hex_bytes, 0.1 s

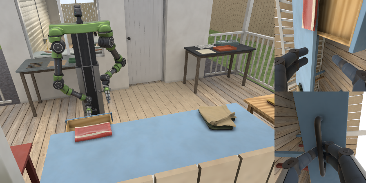R -528 1143 1668, 23 17 -96, 4 -99 -17, 0, tips 0 -4 143, 12 0 145, -12 0 145. L -318 950 1698, 21 53 -82, -13 85 51, 50, tips 0 34 146, 12 -33 147, -12 -33 147. Base. Camera 1857, -2 45 89, 100 4 0

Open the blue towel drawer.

8007FA7E180D7FF7FDFFB8008008008008008008008008008008008008008008009B0800800800800800800800800800800800800
